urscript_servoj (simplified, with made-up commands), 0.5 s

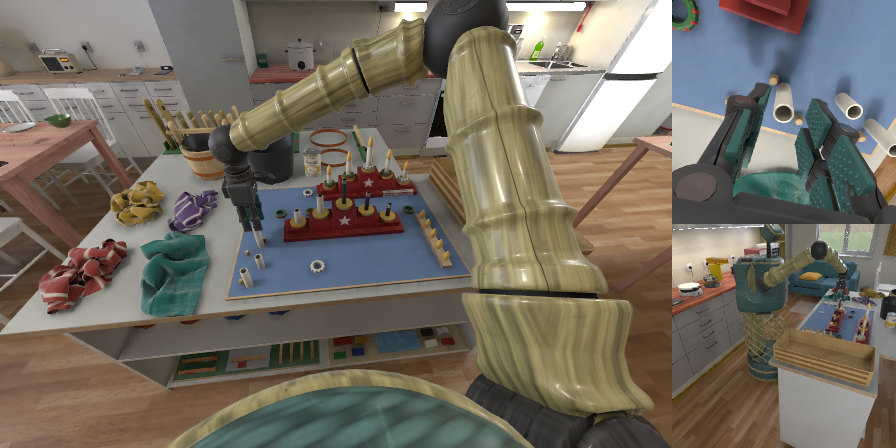R joints 125 19 53 103 -60 -63 -11, 703 19 120, 0 0 -100, -97 23 0, 36. Torso joints 559. Base. Head -20 43. Camera 128 -29 593, 69 -25 -68, -34 -94 0
servoj([2.1781, 0.3335, 0.9255, 1.8000, -1.0458, -1.0920, -0.1888])
rq_move(174)
set_torso([0.559])
set_base([0.000, 0.000, 0.0000])
set_head([-0.3508, 0.7504])

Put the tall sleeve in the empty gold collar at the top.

servoj([2.1388, 0.3218, 0.9014, 1.8077, -1.0875, -1.0464, -0.1663])
set_torso([0.558])
set_base([0.000, 0.000, -0.0005])
